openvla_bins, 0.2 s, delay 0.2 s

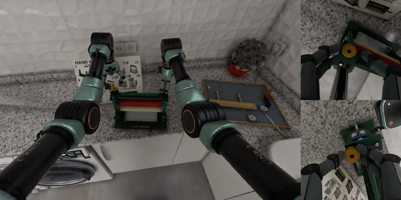R 81 -57 737, 0 65 76, -30 72 -63, 19, tips 0 -18 145, 12 17 145, -12 19 146. L -188 -78 731, 0 65 76, 93 -27 23, 39, tips 0 29 145, 12 -27 146, -12 -27 146. Base. Head 0 49. Camera 757, 0 -66 -75

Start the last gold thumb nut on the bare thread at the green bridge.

128 128 128 128 165 170 9 128 125 130 128 131 129 128 130 129 128 131 132 128 128 128 78 128 128 128 128 128 128 128 128 128 128 128 128 128 128
